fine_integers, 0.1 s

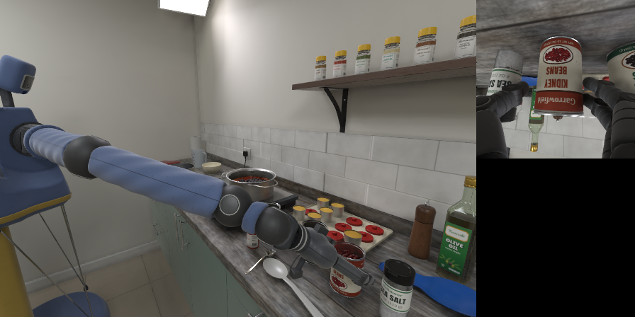R 224 -1440 82, 62 -55 -57, 67 74 0, 87, tips 0 -56 177, 15 54 178, -15 54 178. Base. Camera -324 -1437 468, 85 48 -22, 49 -87 -3
22444,-144021,8196,7893,20563,-4091,8694,0,-5556,17687,1517,5388,17807,-1517,5388,17806,0,0,0

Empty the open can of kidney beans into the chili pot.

22936,-144551,7092,7945,20585,-4125,8772,0,-5539,17689,1517,5488,17809,-1517,5488,17809,1,-10,-2
